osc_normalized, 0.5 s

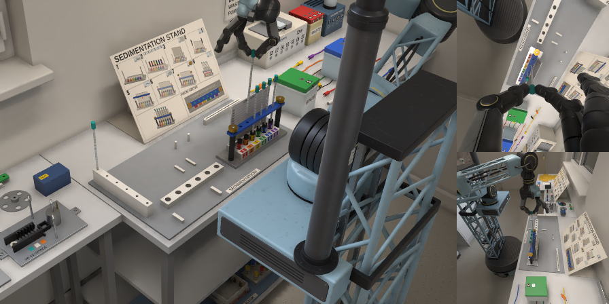R 486 -269 1160, 2 3 -100, 93 36 3, 7, tips 0 -18 175, 30 94 177, 0 13 177, -30 95 176. Camera -419 969 1952, 49 -63 -60, -76 -65 6

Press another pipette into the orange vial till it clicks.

[0.000, -0.058, -0.064, 0.000, -0.006, -0.023, 1.00, 0.000, 0.000, 0.000, 0.000, 0.000, 0.000, 0.000, 0.000, 0.000, 0.000, 0.000, 0.000]
